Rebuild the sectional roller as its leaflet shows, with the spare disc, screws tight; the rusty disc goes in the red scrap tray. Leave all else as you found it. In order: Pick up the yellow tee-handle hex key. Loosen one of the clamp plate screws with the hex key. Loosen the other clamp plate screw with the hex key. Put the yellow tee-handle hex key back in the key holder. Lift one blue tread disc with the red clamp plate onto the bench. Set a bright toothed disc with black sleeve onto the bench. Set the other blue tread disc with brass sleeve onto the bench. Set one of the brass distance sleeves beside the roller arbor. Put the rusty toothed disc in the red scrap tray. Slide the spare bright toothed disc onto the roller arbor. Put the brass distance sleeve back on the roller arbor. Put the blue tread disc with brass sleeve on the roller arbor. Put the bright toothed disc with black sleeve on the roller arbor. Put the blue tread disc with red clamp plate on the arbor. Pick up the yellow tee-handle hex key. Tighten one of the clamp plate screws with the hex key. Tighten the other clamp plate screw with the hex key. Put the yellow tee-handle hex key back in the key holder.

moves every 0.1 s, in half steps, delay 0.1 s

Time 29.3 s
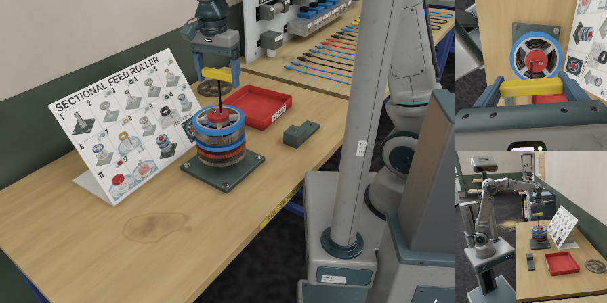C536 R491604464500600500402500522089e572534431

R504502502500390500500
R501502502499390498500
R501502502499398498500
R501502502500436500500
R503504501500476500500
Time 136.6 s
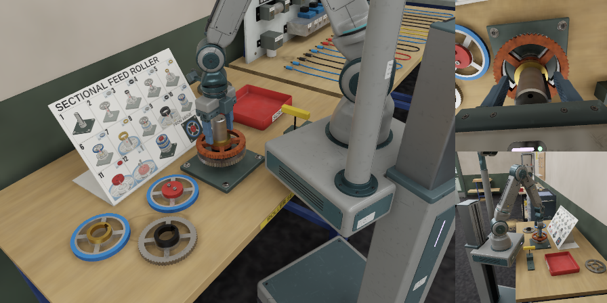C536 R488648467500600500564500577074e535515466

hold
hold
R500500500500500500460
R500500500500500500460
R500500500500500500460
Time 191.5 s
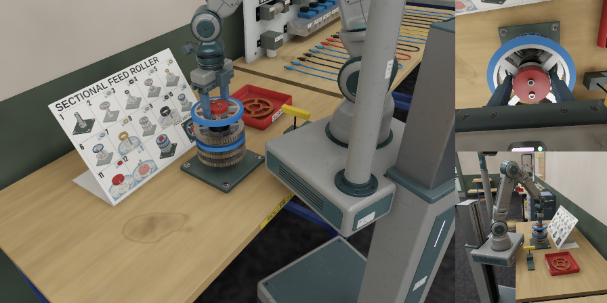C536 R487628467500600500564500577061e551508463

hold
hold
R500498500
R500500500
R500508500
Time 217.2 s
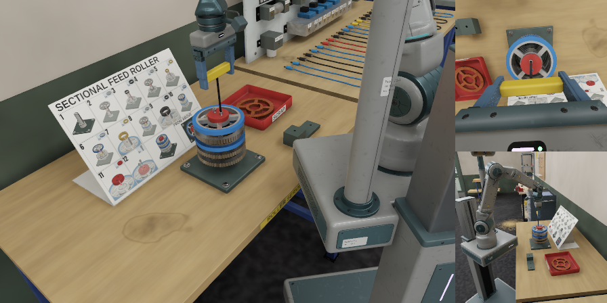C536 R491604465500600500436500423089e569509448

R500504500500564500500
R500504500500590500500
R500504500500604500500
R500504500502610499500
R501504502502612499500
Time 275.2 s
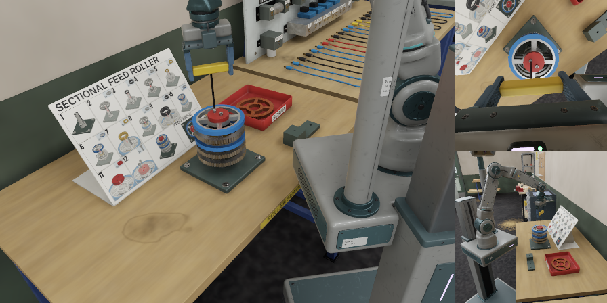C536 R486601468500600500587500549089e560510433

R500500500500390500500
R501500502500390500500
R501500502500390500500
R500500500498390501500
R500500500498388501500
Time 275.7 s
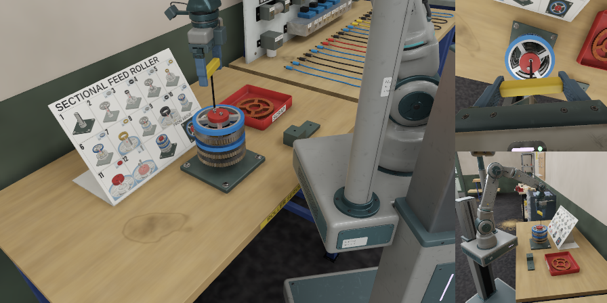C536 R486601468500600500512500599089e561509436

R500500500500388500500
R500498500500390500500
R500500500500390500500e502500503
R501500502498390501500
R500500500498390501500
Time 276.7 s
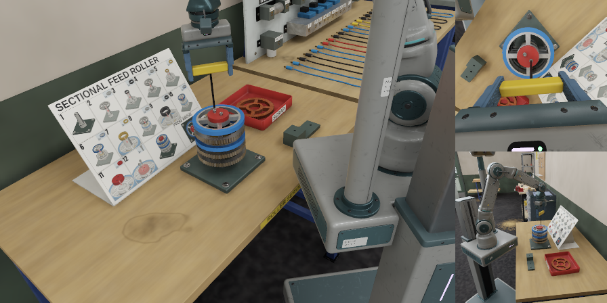C536 R486602469500600500407500462089e563510442

R502504499498424501500e499500503
R500502500500458500500
R499500498500486500500
hold
R501500502500500500500
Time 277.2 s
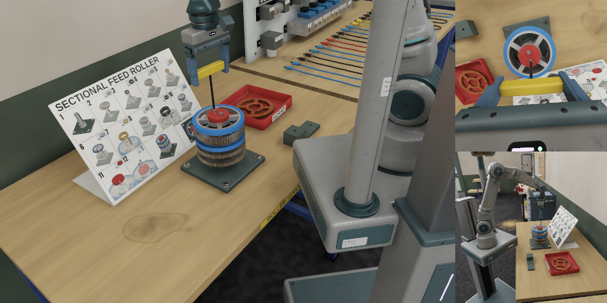C536 R486602468500600500427500432089e563510442

hold
hold
R503502501
R503508501
R502514499500504500500
R500510500500532500500
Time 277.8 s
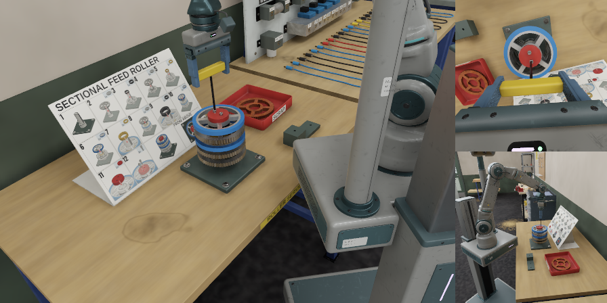C536 R486604469499600500426500433089e562510442

R501504502502564499500
R501504502501590497500
R501504502501604497500
R503504501502610499500
R503504501502612499500
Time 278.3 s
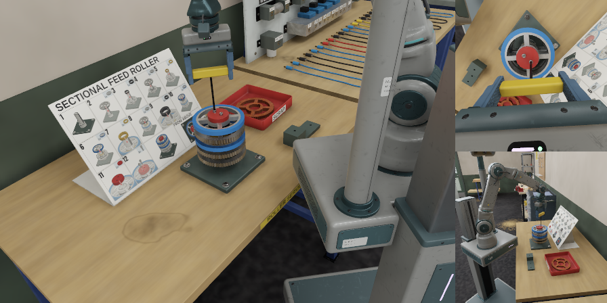C536 R486604469500600500400500508089e562510440

R503504501500612500500
R503504501499612498500
R503504501501612497500e491502485
R502504499501612497500
R503504501501612497500
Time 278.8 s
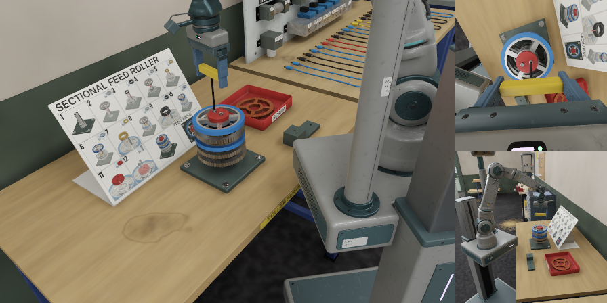C536 R486604469499600500457499590089e561510437

R503504501499612498500
R503504501499612498500
R502504499501612497500
R502504499501612497500
R502504499501610497500e489502483
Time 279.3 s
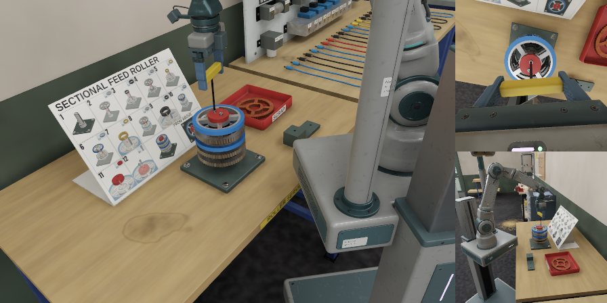C536 R486604468499600500556500583089e560510435

R503504501499610498500
R502504499501612497500
R502504499501612497500
R502504499501612497500
R503504501500612500500
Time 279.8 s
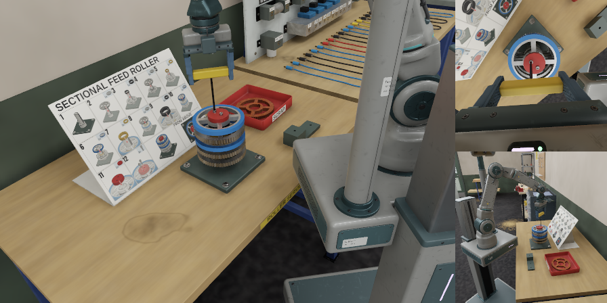C536 R486604468500600500600500493089e558510431

R503504501500612500500e488504481
R500504500501612497500
R500504500501612497500
R500504500501612497500
R501504502500604500500
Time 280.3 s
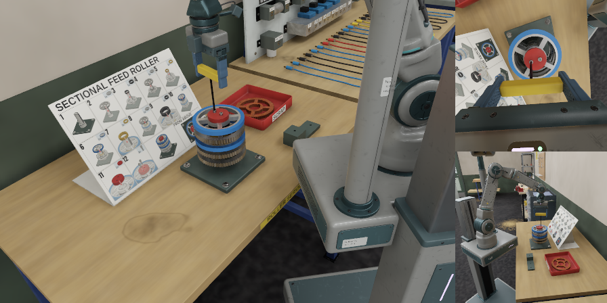C536 R486604468500600500535500406089e556511427

R503504501502564499500
R502504499502524499500
hold
hold
R501492502
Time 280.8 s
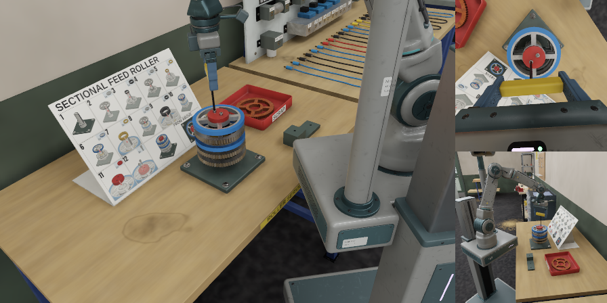C536 R486604468499600500516500401089e555511426

R501480502499492498500
R503482501500454500500
R501494497500412500500
R500498500500392500500
R500498500498390501500
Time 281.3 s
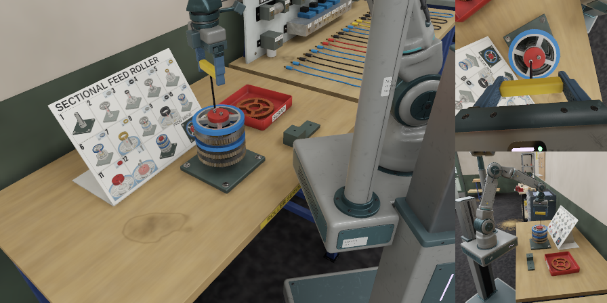C536 R486602468500600500566500425089e558510428

R501500502498390501500
R501500502500390500500e503500508
R500500500500390500500
R502498499500390500500
R503498501498390501500
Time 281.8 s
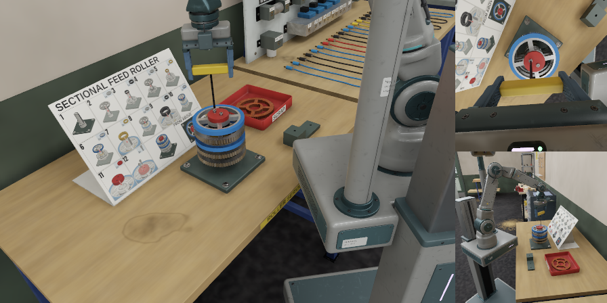C536 R487602468500600500598500518089e559510431

R500500500498390501500
R500500500500390500500
R500500500500390500500
R501500502500390500500
R501500502500390500500e500500504
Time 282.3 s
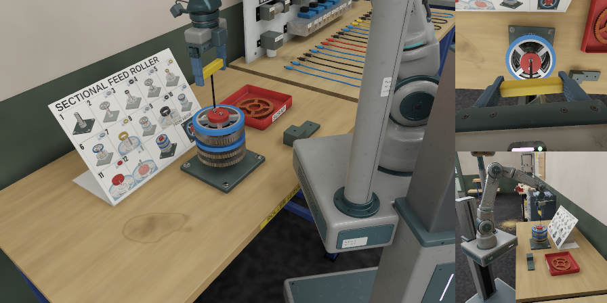C536 R487602469500600500534500594089e561509435

R500500500498390501500
R499500498498390501500
R499500503500390500500
R501498502500388500500
R500500500500388500500
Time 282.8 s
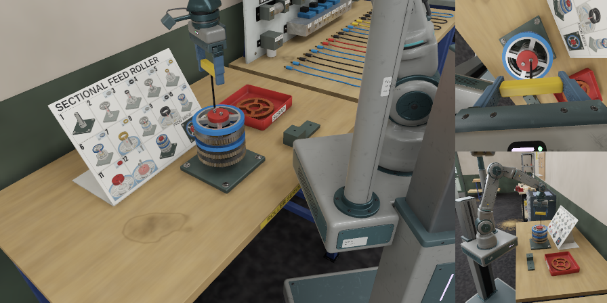C536 R487602469500600500436500577089e561509437

R500500500499390503500
R500500500498390501500
R500498500500390500500e502500503
R499500498500390500500
R499502498498392501500
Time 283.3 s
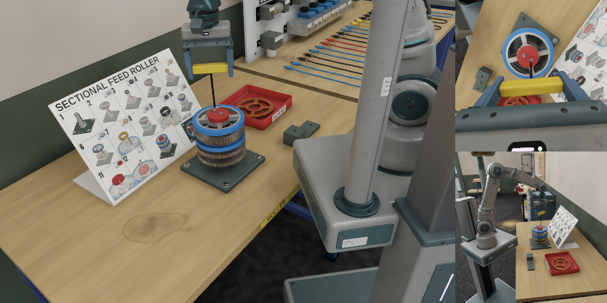C536 R486602468500600500401500483089e562509440

R501504502498406501500
R501504502501424502500
R502502499501456502500
hold
R500500500
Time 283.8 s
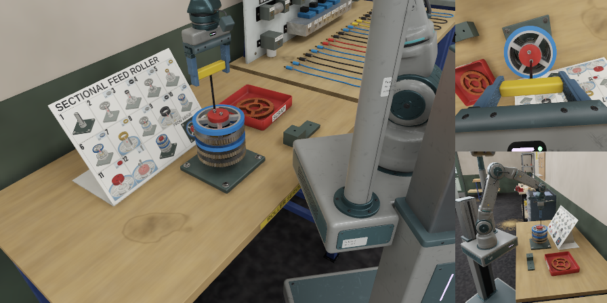C536 R486602469499600500426500433089e563509441

R500500500499500498500
hold
R500500500500500500500
hold
R500502500
R500504500
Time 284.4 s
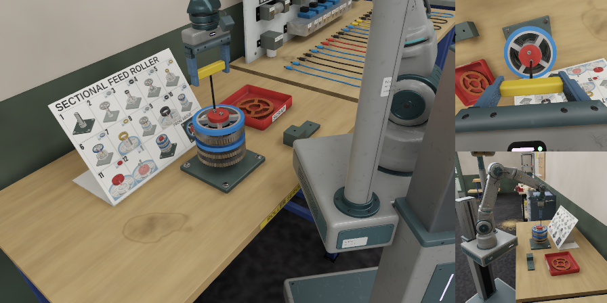C536 R486603469500600500426500433089e563510442

R500510500
R500514500500504500500
R500510500500530500500
R500504500500562500500
R500504500502588499500
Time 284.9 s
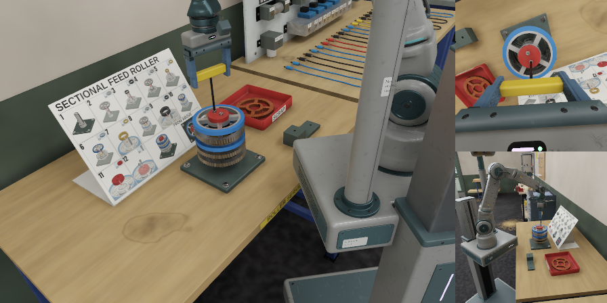C536 R486604469500600500412500452089e562510442

R500504500502604499500e492500484
R501504502500610500500
R501504502500612500500
R501504502500612500500
R500504500502612499500
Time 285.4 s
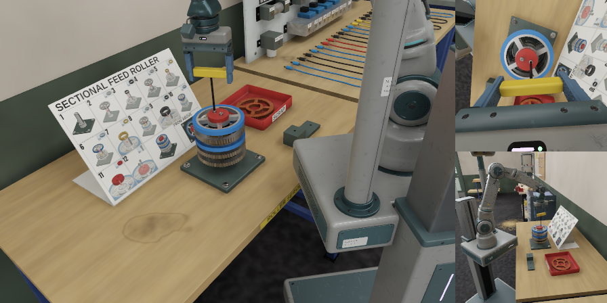C536 R486604469500600500418500557089e561510438

R502504499502612499500
R502504499500612500500
R501504502500612500500
R500504500499612498500e489502483
R500504500499612498500
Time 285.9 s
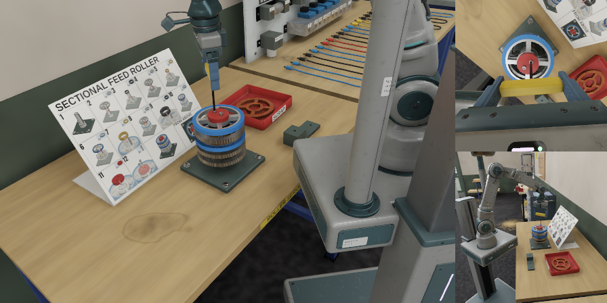C536 R486604469500600500497500600089e559510435

R502504499502612499500
R502504499502612499500
R500504500500612500500
R500504500500612500500
R500504500500612500500
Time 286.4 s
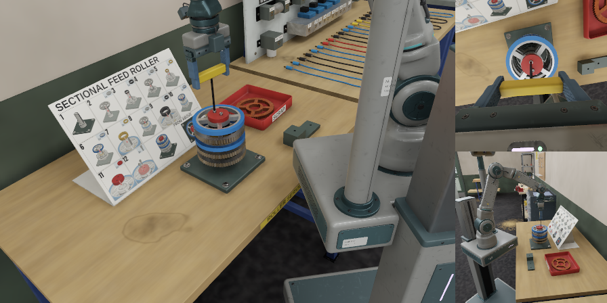C536 R486604468500600500585500553089e558510432

R500504500500612500500e491504482
R500504500500612500500
R500504500502612499500
R500504500502612499500
R500504500500612500500
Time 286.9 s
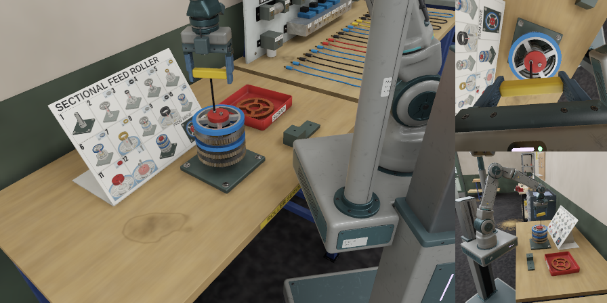C536 R486604468500600500588500453089e556511428

R500504500500614500500
R500504500502614499500e486506478
R500504500502604499500
R500504500500564500500
R501504502500524500500
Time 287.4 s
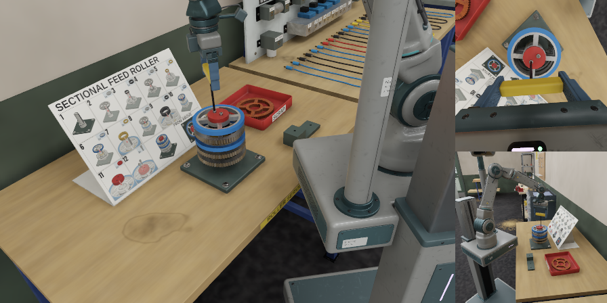C536 R486604468500600500518500402089e554512424

R500504500
hold
R500502500
R501492502
R500482500500494500500
